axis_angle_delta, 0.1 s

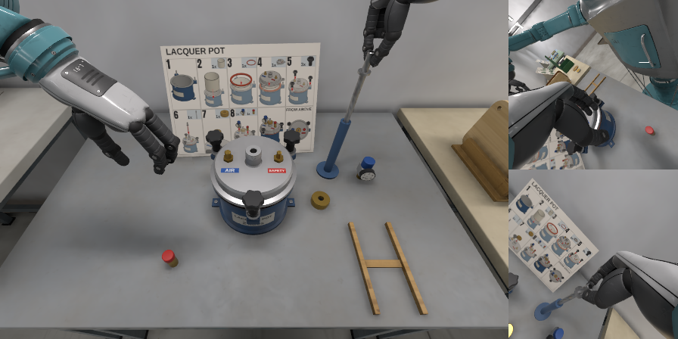R 608 -217 1089, 0 0 -100, 99 17 0, 0, tips 15 35 124, 18 54 125, 6 44 64. L 400 162 1034, 0 0 -100, 18 98 0, 43, tips 16 -18 124, 22 -76 125, 4 -76 125. Base. Head 0 50. Camera 177 0 1280, 64 0 -77, 0 -100 0

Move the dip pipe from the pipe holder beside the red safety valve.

right position: 0.0 0.1 4.6; rotation: -0.74 0.41 0.54 0.1; gripper: 0.1; thumb: 0.2 1.4 -0.4; index: 0.1 -1.4 -0.6; middle: 0.0 0.0 0.0
left position: 0.0 0.0 0.0; gripper: 4.3; thumb: 0.0 0.0 0.0; middle: 0.0 0.0 0.0
base: 0.0 0.0 0.0
